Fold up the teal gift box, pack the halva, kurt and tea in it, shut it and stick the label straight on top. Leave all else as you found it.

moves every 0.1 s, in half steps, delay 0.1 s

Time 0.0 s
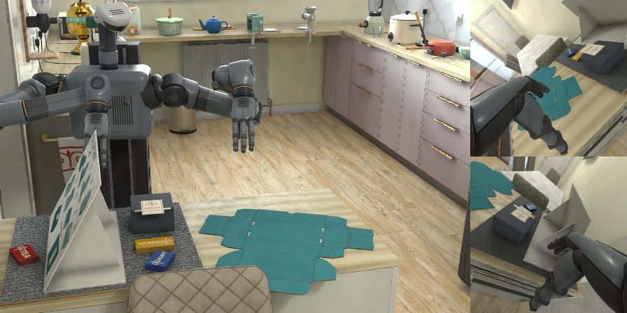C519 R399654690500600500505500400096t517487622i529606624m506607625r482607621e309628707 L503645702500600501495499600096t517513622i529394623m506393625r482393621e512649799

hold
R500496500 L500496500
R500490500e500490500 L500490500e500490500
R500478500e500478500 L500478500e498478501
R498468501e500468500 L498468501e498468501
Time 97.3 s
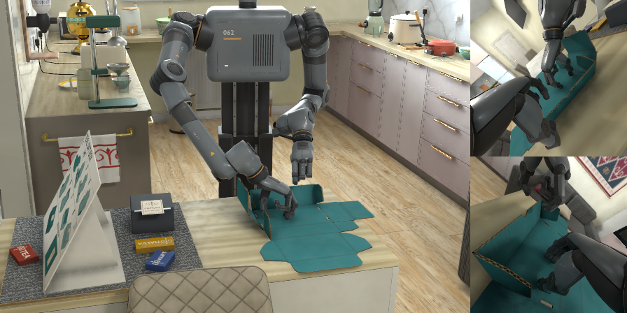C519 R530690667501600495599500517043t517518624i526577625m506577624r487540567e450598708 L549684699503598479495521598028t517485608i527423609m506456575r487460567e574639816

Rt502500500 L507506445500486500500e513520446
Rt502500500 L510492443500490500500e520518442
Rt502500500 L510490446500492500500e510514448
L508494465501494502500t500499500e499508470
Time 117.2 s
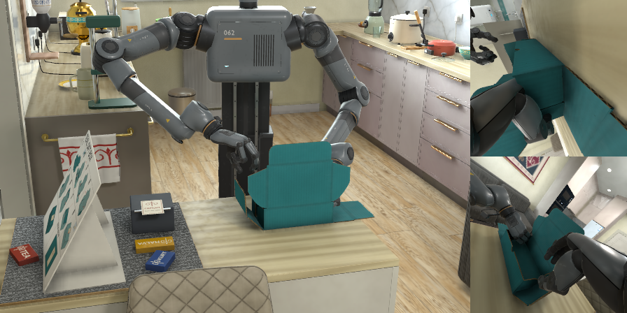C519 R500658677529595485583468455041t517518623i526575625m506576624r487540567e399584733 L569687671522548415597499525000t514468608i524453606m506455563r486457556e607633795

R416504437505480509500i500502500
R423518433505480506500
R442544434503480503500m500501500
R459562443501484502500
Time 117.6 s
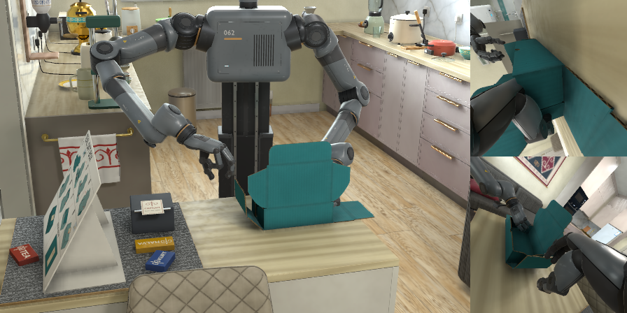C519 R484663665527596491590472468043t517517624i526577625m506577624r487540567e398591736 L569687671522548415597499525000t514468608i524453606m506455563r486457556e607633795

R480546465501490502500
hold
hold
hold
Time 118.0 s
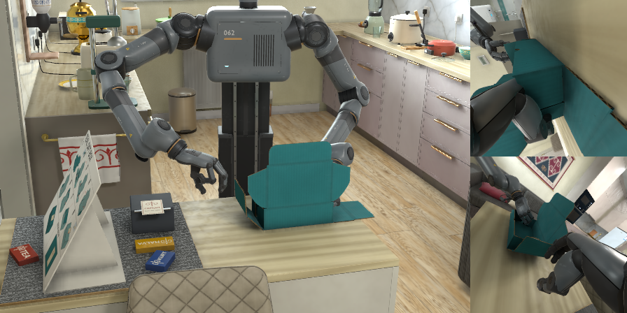C519 R482667662527596492592472471043t517517624i526577625m506577624r487540567e401595734 L569687671522548415597499525000t514468608i524453606m506455563r486457556e607633795

R514516502500498500500
R530530509500494500500
R539532510499494496500
R541528506498496491500
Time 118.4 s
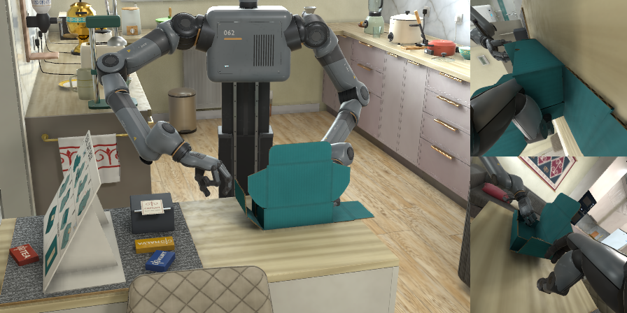C519 R489672665529595492592470474043t517517624i526577625m506577624r487540567e403599734 L569687671522548415597499525000t514468608i524453606m506455563r486457556e607633796

R542522505497494484500
R544514503495490478500
R541512503496486473500
R545512505496482470500i500505501 L505524493
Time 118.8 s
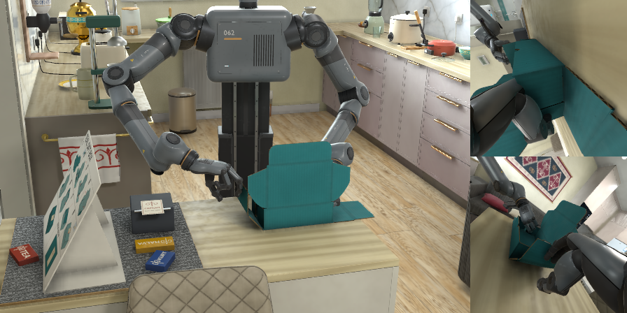C519 R495674666547588492586453482038t517517624i526568624m506573624r487540567e408610736 L569687671522548415597499525000t514469608i524454606m506455563r486457556e607633795

R556512506496480470500i501509501
R566512509496478473500i501513502m500506502
R578518511497474477500i502516502m500509503 L508526494
R586520508498470481500i502519502m500513503 L507526497t507471482i499516485
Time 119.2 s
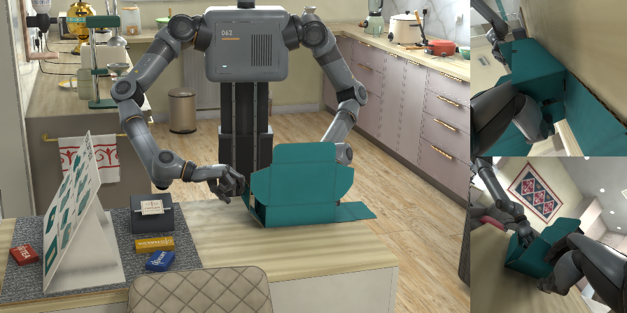C519 R501674667565576495576435494033t517517624i525565623m506567622r487540567e417619736 L569687670523545414597498525000t514471610i524453608m506455563r486457556e606633795

R589520505499468493500i502522502m500516504
R507506492501500502500i502523501m500517503 L505506493501500502500 B500500499
R494500489i502516500m500511502
R488504492m500503500 L493508495
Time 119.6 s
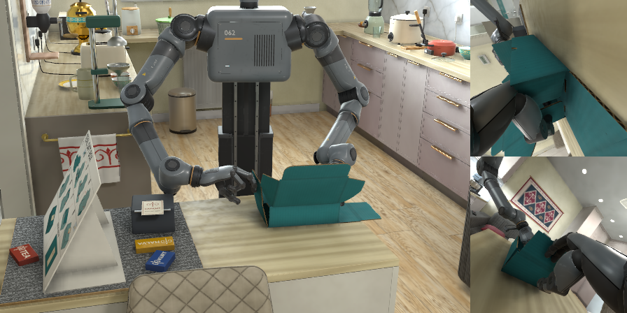C519 R505674666567574497574433497050t517517624i527583625m506583626r487540567e420621735 L572687670523546414597500526000t514469610i524454606m506455563r486457556e607633796

R493502495i501507500m500495499
Ri500505500m500493499
Ri500503500m500494499
Ri500501500
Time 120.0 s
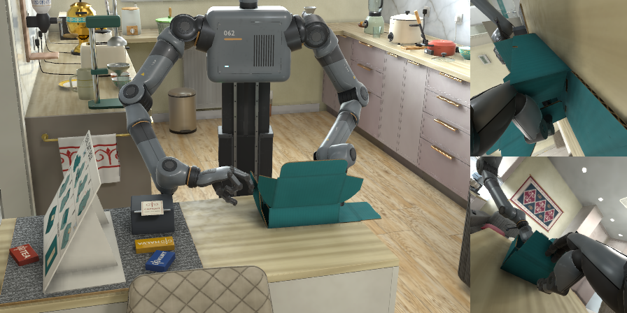C519 R503674666567574497574433497049t517517624i527586625m506578625r487540567e419620735 L571687670523545414597500526000t514469610i524454606m506455563r486457556e606633796

Ri499494500
R500502497i499492500 L496510498
Ri499493500 L496510498
R500502497i500496500 L497510500
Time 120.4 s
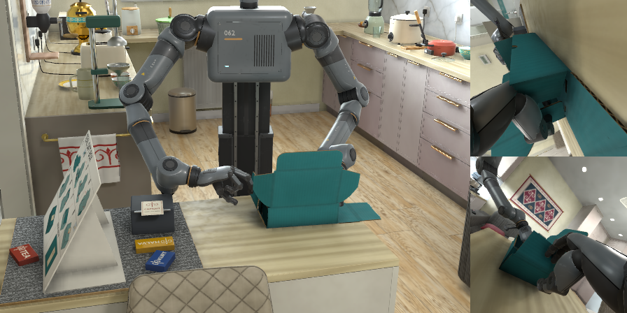C519 R504674666566575497575434496045t517517624i526579625m506577625r487540567e419620735 L571687670523545414597500526000t514469609i524454606m506455563r486457556e606633796

Ri500498500
L496508498
hold
R496500501501504504500 L496510498
R491498505503510513500 L496512498
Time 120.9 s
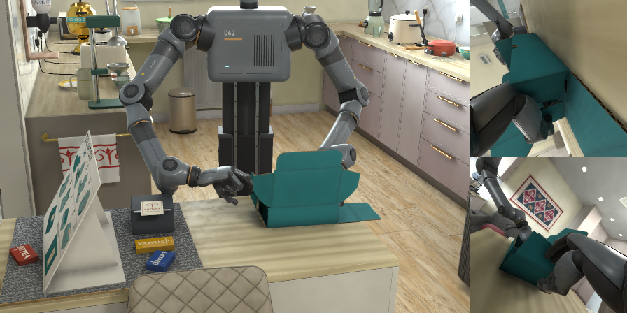C519 R503674666565576496575435495044t517517624i526577625m506577625r487540567e418620736 L571687670523545414597500525000t514469609i524454606m506455563r486457556e606633796

R485496507504516520500 L497514500
R481494508505518522500 L496514498
R481494508505518522500
R482494507505516522500
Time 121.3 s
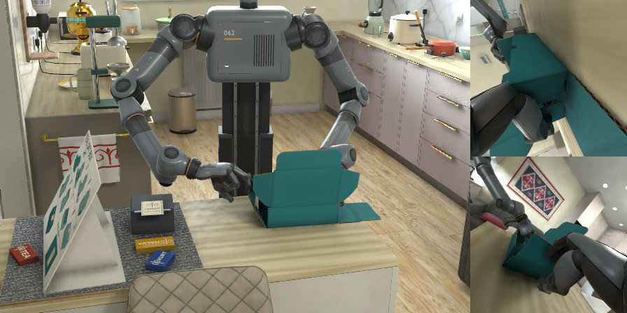C519 R499673668551585491584448483044t517517624i526577625m506577625r487540567e409614739 L571687670523545414597500526000t514469609i524454606m506455563r486457556e606633796

R482494507505516522500
R484496505505518522500
R487498503504514517500
R493500501502506509500
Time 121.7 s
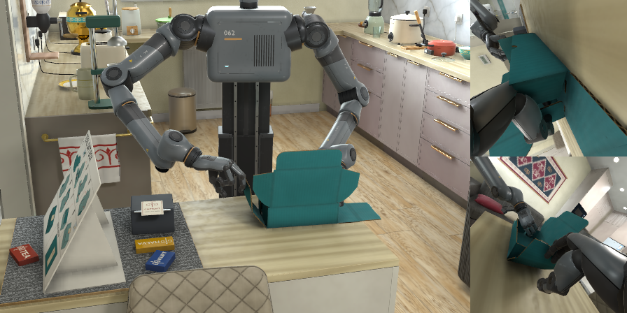C519 R496672670536593489588462471044t517517624i526577625m506577625r487540567e402604739 L571687670523546414597500526000t514469609i524454606m506455563r486457556e606633796

hold
hold
hold
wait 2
R499500498
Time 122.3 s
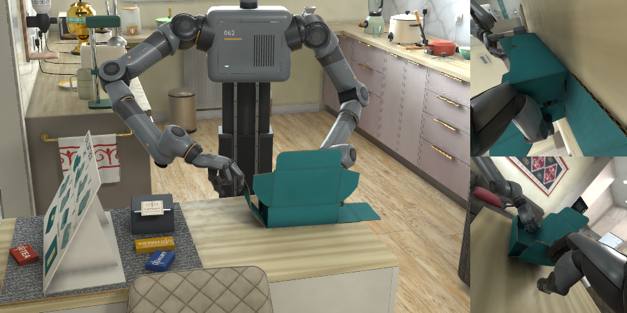C519 R495671670535593488588463471044t517517624i526577625m506577625r487540567e402604738 L571687670523546414597500526000t514469609i524454606m506455563r486457556e606633796

hold
hold
R499502498
hold
R499500496499500498500
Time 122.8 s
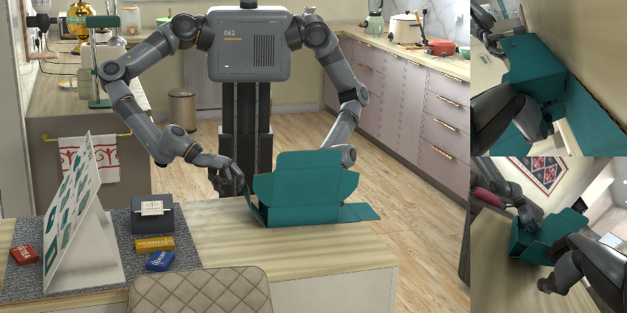C519 R495671671535593488588463471044t517517624i526577625m506577625r487540567e402603739 L571687670523546414597500526000t514469609i524454606m506455563r486457556e606633796

R500488487497496487500
R502476480494492474500
R506474475492492468500
R512478470491490466500
